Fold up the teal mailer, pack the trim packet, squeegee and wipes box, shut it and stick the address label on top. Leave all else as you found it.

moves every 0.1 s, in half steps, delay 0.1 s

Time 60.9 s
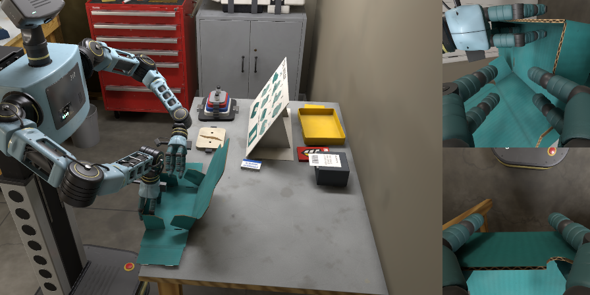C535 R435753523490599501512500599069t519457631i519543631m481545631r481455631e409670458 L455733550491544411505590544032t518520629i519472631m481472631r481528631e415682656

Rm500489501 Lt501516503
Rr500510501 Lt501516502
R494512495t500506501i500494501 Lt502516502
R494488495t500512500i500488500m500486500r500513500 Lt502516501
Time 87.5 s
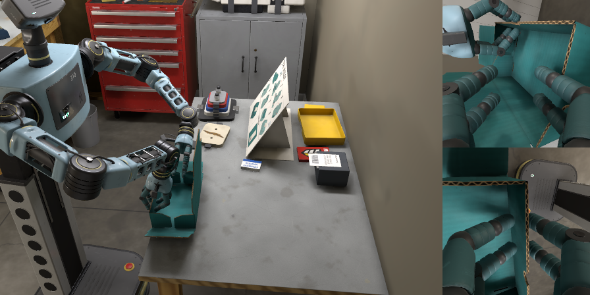C535 R440744520476597502403476510017t518486629i519520630m481521630r481489629e411666460 L459733553486544411488588545039t518527631i519472631m481473631r481529631e418681654

Rt500488501i500507500m500506500 Lt501511501
Ri500501501r500494501
Rm500498500r500497500
R498498499 L494508498t501511501
R498494499 Lr500501500
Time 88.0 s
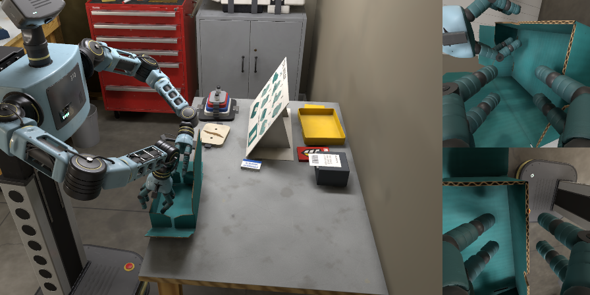C535 R440744520476597502403476510046t518469631i519531631m481532631r481470631e411666460 L459733553486544411488588545039t519528631i519472631m481473631r481529631e418681654

R498482499
R498468499 Lt500512501
R498448496
R498432489501502498500 Lr500501500
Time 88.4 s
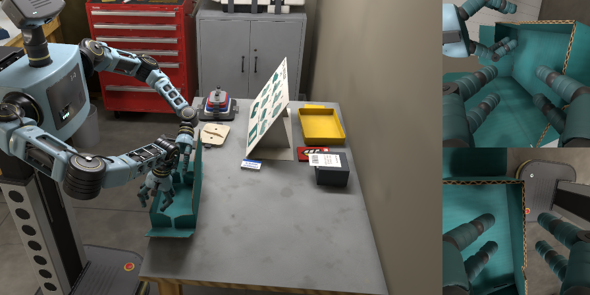C535 R440741520476597501403476510046t518469631i519531631m481531631r481469631e411665459 L459733553486544411488588545040t519528631i519472631m481473631r481528631e418681654

R498426462497526493500
R498428427495558484500e452454423
R501436397492584480500e427454403 Lr500501500
R501442382494598478500e413460402
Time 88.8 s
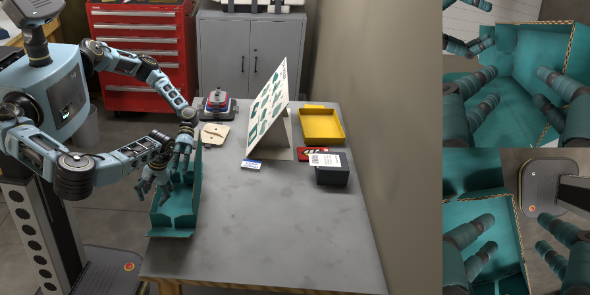C535 R441730513482598503405482527046t518469631i519531631m481531631r481469631e408659453 L459733553486544411488588545040t519528631i519472631m481473631r481528631e418681654

R505456378505602494500e404476411 Lt500511500
R512472375520600510500e402492424
R517486374534598522500e407500438
R518494372541596525500
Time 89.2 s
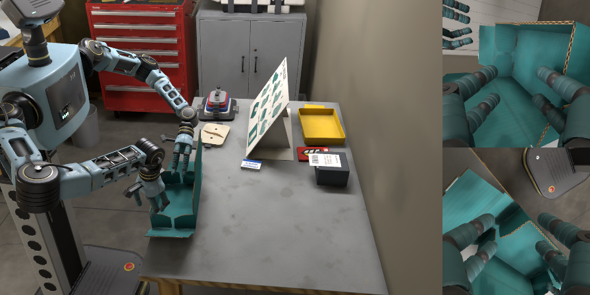C535 R442723494490598515433482572046t518469631i519531631m481531631r481469631e393654438 L459733553486544411489588545040t518529631i519472631m481473631r481528631e418681654

R518504372546594526500
R517514374548588522500
R515536377553578519500 Lt501510501r500503501
R512562381555566513500
